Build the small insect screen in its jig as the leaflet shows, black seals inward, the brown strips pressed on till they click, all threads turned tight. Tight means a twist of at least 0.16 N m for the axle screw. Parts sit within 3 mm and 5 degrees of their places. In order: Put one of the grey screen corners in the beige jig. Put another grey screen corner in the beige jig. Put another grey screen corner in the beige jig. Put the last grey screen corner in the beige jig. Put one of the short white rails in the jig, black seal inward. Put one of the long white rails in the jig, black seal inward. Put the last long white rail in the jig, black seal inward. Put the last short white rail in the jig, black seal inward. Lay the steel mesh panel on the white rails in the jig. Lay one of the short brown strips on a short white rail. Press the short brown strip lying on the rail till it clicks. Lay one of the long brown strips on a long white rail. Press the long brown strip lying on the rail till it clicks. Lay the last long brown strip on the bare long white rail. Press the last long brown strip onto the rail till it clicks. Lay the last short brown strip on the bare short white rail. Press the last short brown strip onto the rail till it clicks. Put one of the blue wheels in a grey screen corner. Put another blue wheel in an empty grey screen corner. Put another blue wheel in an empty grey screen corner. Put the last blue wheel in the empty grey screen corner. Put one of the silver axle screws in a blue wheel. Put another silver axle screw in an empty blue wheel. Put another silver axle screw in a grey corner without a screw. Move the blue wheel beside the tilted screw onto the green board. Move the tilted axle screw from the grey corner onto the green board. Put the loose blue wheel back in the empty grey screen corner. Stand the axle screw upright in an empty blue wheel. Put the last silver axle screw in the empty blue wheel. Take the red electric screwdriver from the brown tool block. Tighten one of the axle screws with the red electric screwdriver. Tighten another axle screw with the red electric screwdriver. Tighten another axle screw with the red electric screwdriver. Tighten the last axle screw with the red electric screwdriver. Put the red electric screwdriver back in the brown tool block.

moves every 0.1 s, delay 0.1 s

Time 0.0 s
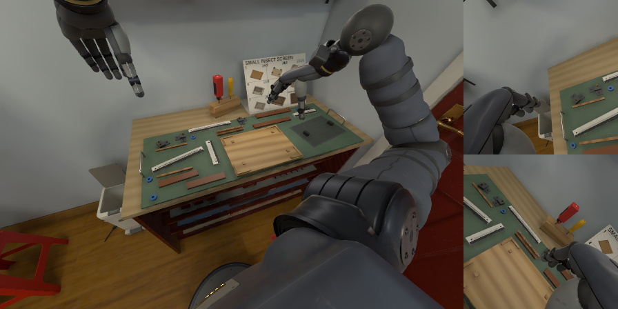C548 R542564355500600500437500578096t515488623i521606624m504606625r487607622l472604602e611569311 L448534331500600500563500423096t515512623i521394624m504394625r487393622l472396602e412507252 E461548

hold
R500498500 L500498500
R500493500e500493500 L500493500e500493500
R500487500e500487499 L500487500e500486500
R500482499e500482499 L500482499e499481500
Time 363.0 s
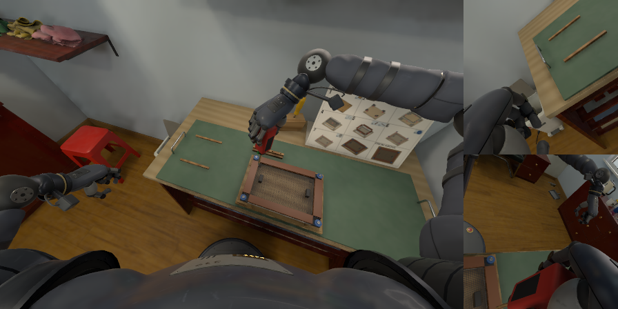C555 R529595333498600502409499458036t514520624i521570625m504572625r488562620l472567609e613544297 L400625302501600500471500404008t517470607i518437608m506456574r490460566l479461559e383594202 E500555

R511499522501519500500
R511499522500519500500
R512499523500518500500e504494495
R512499522500518500500t499541485i500478493
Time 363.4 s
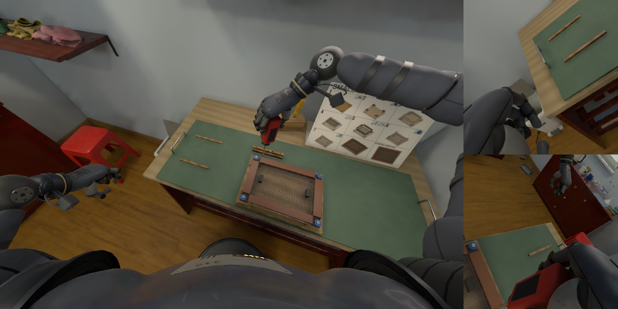C555 R534595343498600503401499485036t514520624i521570625m504572625r488562620l472567609e615543294 L400625302500600500471500404008t517470607i518437608m506456574r490460566l479461559e383594202 E500555

R511498522500518500500
R511498522501518500500
R511498522501518500500
R511498523500518500500t503541484
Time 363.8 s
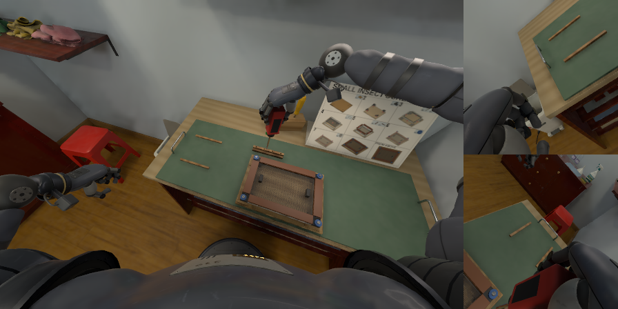C555 R539595353499600503401499513036t511520624i522569625m504572625r488563620l472567609e617541293 L400625302500600500471500404008t517470607i518437608m506456574r490460566l479461559e382594202 E500555

R511498523500518500500
R511499522500518500500
R511499522501518499500t505542484e498492501
R511499523501519499500e497491502
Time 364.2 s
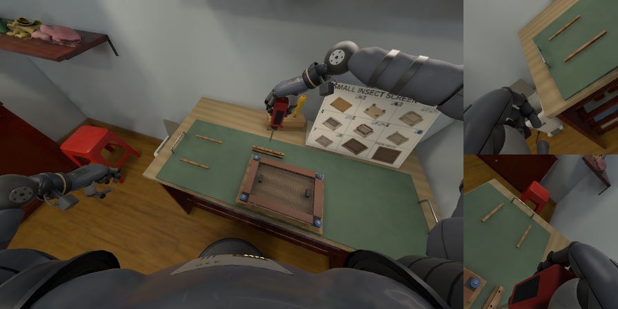C555 R544594362499600502407499537036t511520624i522569625m504572625r488563620l472567609e616541293 L400625302500600500471500404008t517470607i518437608m506456574r490460566l479461559e383594202 E500555

R510498523501519500500e496492503
R509499522500518500500e495492503
R510498523500518500500e493492505
R510498524501518500500e492493506
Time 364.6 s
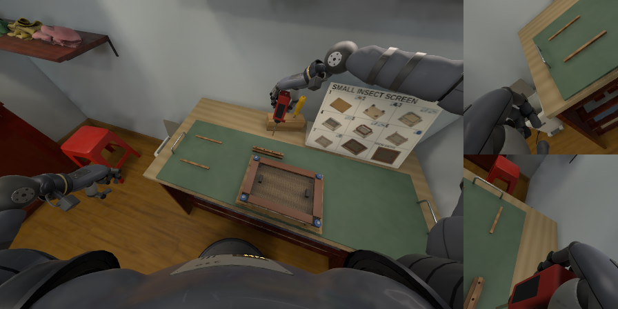C555 R549595373501600503423499564036t511520624i522569625m504572625r488563620l472567609e614537295 L400625302500600500471500404008t517470607i518437608m506456574r490460566l479461559e383594202 E500555

R509498523501518500500t506542484e491493507
R510498523500518500500e490492507
R509498523500518500500
R509499523500519499500
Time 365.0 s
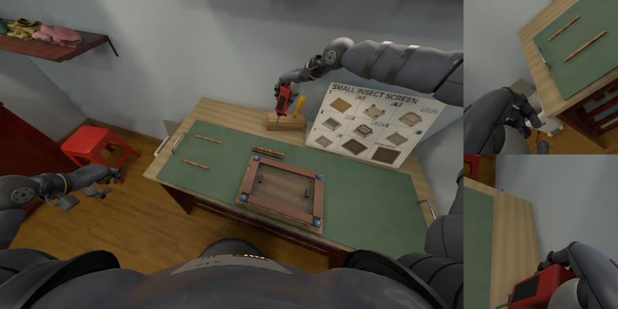C555 R553595384501600502444499583036t513520625i522569625m504572625r488563620l472567609e609534298 L400625302500600500471500404008t517470607i518437608m506456574r490460566l479461559e383594202 E500555

R509499523501519499500
R508498523501518500500
R508498523501518500500
R509499524500518500500
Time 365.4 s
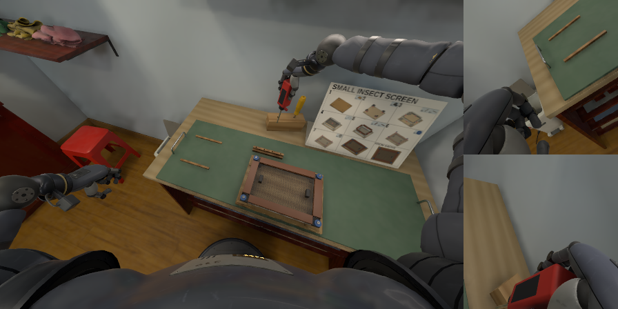C555 R557595395502600502469499595036t513520625i522569625m504572625r488563620l472567609e602532303 L400625302500600500471500404008t517470607i518437608m506456574r490460566l479461559e383594202 E500555

R509499524500518500500e477497514
R508499524500518500500
R508498523501519499500
R507498517501514499500
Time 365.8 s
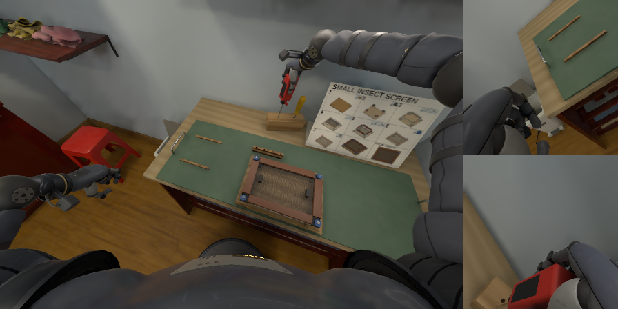C555 R561595405502600501497499600036t513520625i522569625m504572625r488563620l472567609e592532309 L400625302500600500471500404008t517470607i518437608m506456574r490460566l479461559e383594202 E500555

R503498508500506500500
hold
hold
hold
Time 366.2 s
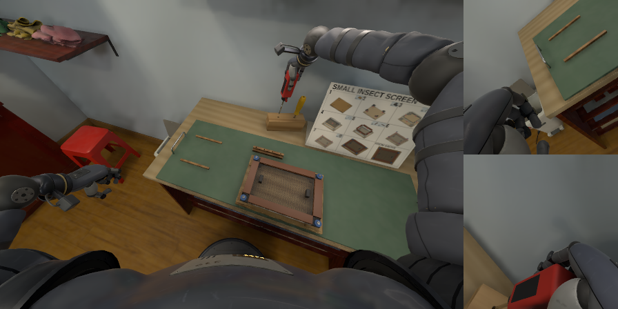C555 R562595409502600501506499600036t513520625i522569625m504572625r488563620l472567609e589533310 L400625302500600500471500404008t517470607i518437608m506456574r490460566l479461559e383594202 E500555

hold
R499501500501500498500
R498504501501500497500
R498506501500500498500
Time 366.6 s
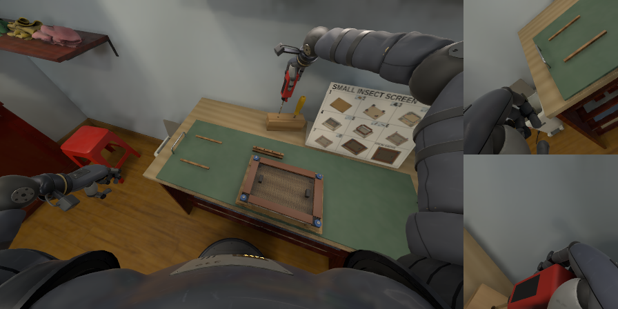C555 R562596409504600502506498600036t513520625i522569625m504572625r488563620l472567609e589533310 L400625302500600500471500404008t517470607i518437608m506456574r490460566l479461559e383594202 E500555

R499507500t506542484i498479493r500495498
R500508499
R500507499
R500506499
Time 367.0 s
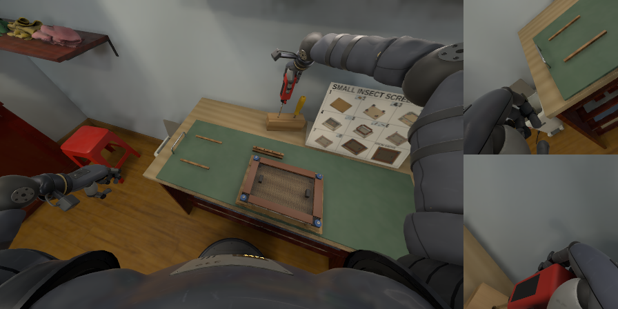C555 R562599409505600501506498600036t515520625i520570625m504572625r487562620l472567609e588535311 L400625302500600500471500404008t517470607i518437608m506456574r490460566l479461559e383594202 E500555

R500505500
hold
Rt502542484
hold
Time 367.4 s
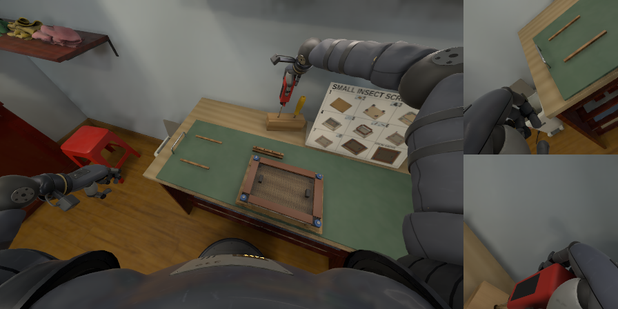C555 R562602409505600501506498600036t515520625i520570625m504571625r487561619l472567609e588536311 L400625302500600500471500404008t517470607i518437608m506456574r490460566l479461559e383594202 E500555

hold
hold
R500504499
R500510499t501542484
R500516499
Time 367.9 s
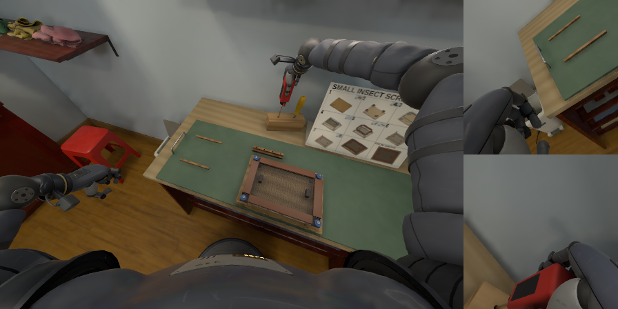C555 R562603409505600502506498600036t515520625i520570625m504571625r487561619l472567609e588537311 L400625302500600500471500404008t517470607i518437608m506456574r490460566l479461559e383594202 E500555

R500523499
R500523501
R500518501
R500512499
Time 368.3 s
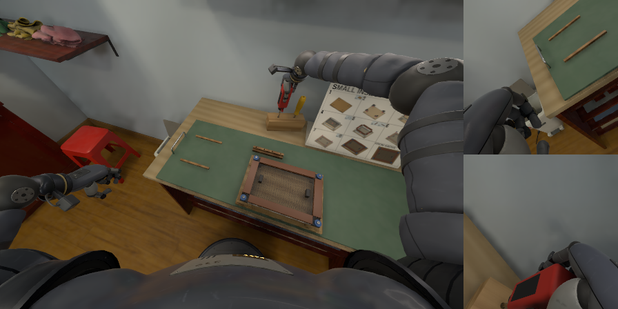C555 R562611409505600501506498600036t514520625i520570625m504571625r487561619l472567609e587541312 L400625302500600500471500404008t517470607i518437608m506456574r490460566l479461559e383594202 E500555

R500507498
R500503499
Rt500542484m501485495r501497499
hold
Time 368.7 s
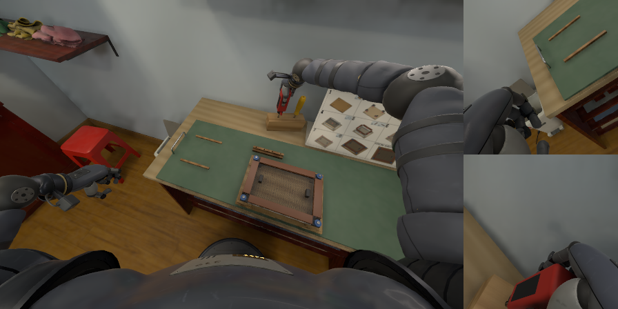C555 R562616409505600502506498600036t514520625i520570625m504571625r487561619l472567609e587544313 L400625302500600500471500404008t517470607i518437608m506456574r490460566l479461559e383594202 E500555

hold
hold
hold
hold
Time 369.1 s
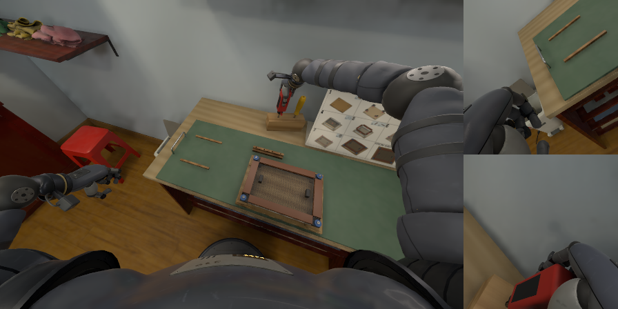C555 R562616409505600502506498600036t512520624i520570625m505572625r487563620l472567609e587544313 L400625302500600500471500404008t517470607i518437608m506456574r490460566l479461559e383594202 E500555

R500498499
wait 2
R500498499
hold
R500499499t501522495i500489498m500492498r501498500
Rt499500500i500499500m500499500r500499500
Rt500499500i500501500m500501500r500501500l500502500
Rt500498500i500503500m500503500r500503500l500503500
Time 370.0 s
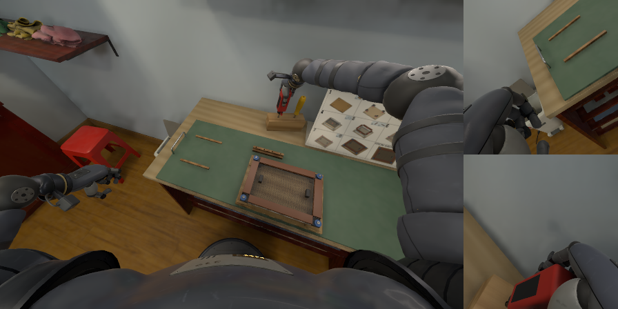C555 R562616409505600502506498600038t512518625i521570626m505573626r487563620l472567609e587543313 L400625302500600500471500404008t517470607i518437608m506456574r490460566l479461559e383594202 E500555

Rt500498500i500504500m500504500r500504500l500505500
Rt501493499i500508500m500508500r500512501l500512500
Rt502488499i500515500m500514500r500516501l500519500
Ri500512500r500516501l501513500
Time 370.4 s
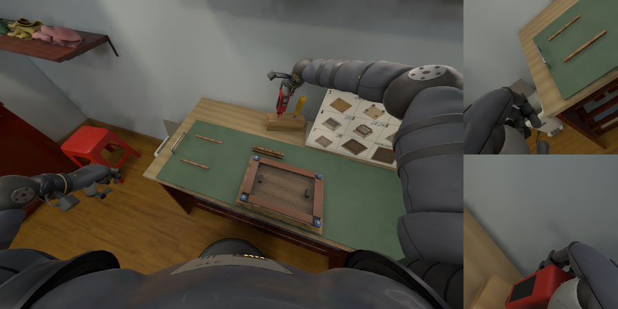C555 R562615409505600502506498600047t512515625i521575626m505578626r487568621l472574610e587543313 L400625302500600500471500404008t517470607i518437608m506456574r490460566l479461559e383594202 E500555

Rt501495500m499505500r500513500
Rl500502499
R500495500l499504499
R500485500
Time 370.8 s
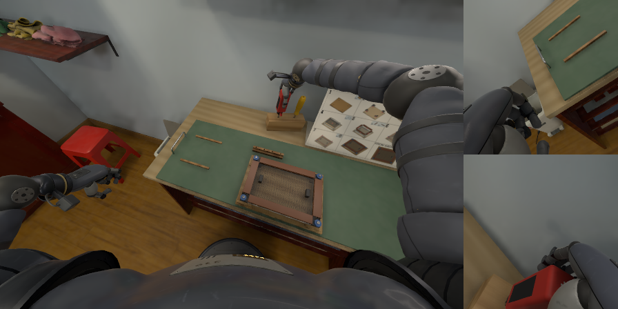C555 R562615409505600501506498600067t514505624i521587626m504588626r487587621l473585610e587543313 L400625302500600500471500404008t517470607i518437608m506456574r490460566l479461559e383594202 E500555

R501473500
R500463500
R500459500t501501501
R500461500
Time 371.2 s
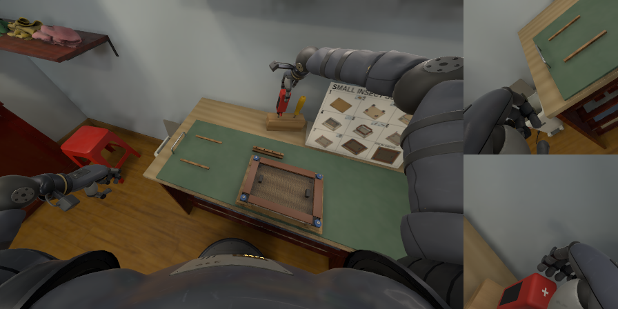C555 R562605409505600502506498600066t514505624i521587626m504587626r487588621l472589609e589539312 L400625302500600500471500404008t517470607i518437608m506456574r490460566l479461559e383594202 E500555

R499472496t501501500
R497488490
R493498479e512486491
R487500465e518480485
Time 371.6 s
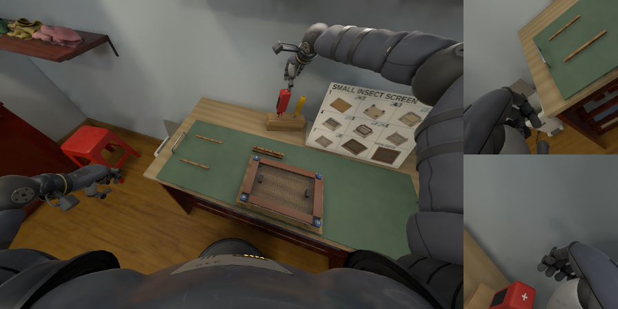C555 R561593407506600502506498600065t515507625i521587626m504587626r487588621l472589609e591533309 L400625302501600500471500404008t517470607i518437608m506456574r490460566l479461559e383594202 E500555

R484499455e521479482
R482499451
R482500452
R483501454
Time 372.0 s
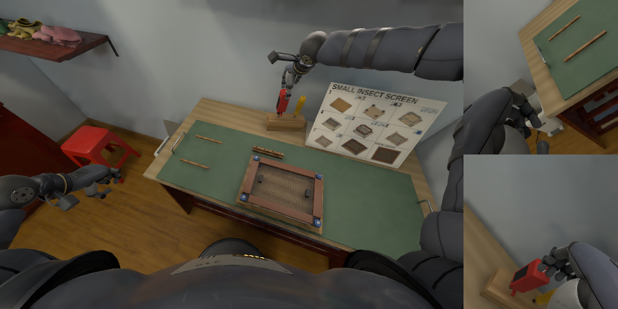C555 R554592387506600502506497600065t515507624i521587626m504587626r487588621l472589609e601523301 L400625302501600500471500404008t517470607i518437608m506456574r490460566l479461559e383594203 E500555

R485497458e510488487
R487492464e506486489
R491491475
R495495489
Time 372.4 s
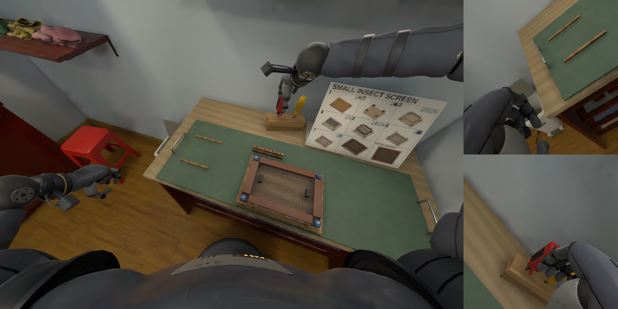C555 R548591370506600502506497600065t515507624i521587626m504587626r487588621l472589609e605519296 L400625302500600500471500404008t517470607i518437608m506456574r490460566l479461559e383594202 E500555

hold
hold
hold
hold
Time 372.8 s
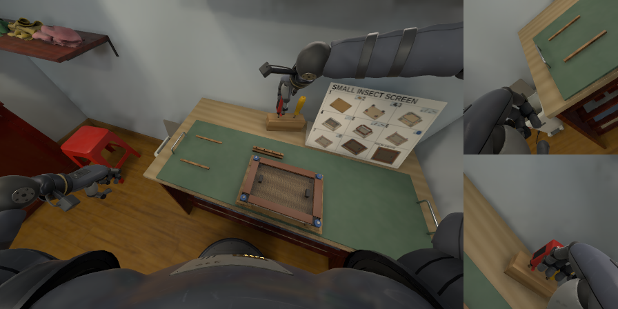C555 R547590368505600502507498600065t515507624i521587626m504587626r487588621l472589609e605518295 L400626302500600500471500404008t517470607i518437608m506456574r490460566l479461559e383594202 E500555

hold
hold
hold
hold
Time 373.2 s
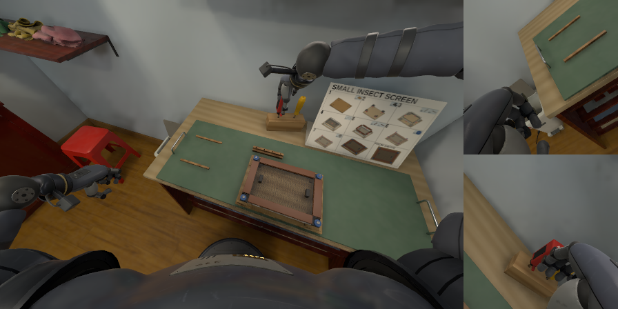C555 R547590368505600502506498600065t515507624i521587626m504587626r487588621l472589609e605518296 L400626302500600500471500404008t517470607i518437608m506456574r490460566l479461559e383594202 E500555

hold
hold
hold
hold
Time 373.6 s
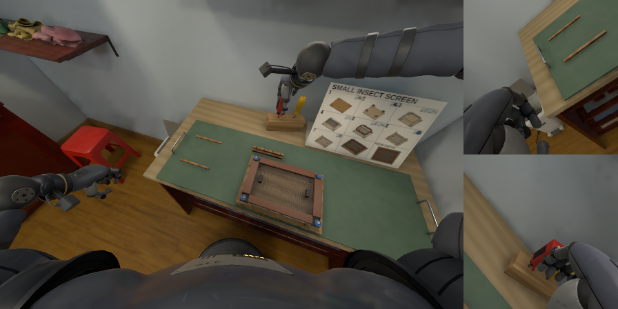C555 R547590368505600502506498600065t515507624i521587626m504587626r487588621l472589609e605518296 L400625302500600500471500404008t517470607i518437608m506456574r490460566l479461559e383594202 E500555

hold
hold
hold
hold
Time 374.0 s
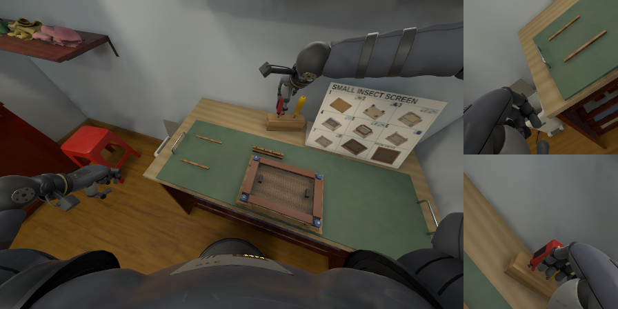C555 R547590368505600502506498600065t515507624i521587626m504587626r487588621l472589609e605518296 L400626302500600500471500404008t517470607i518437608m506456574r490460566l479461559e383594202 E500555

done
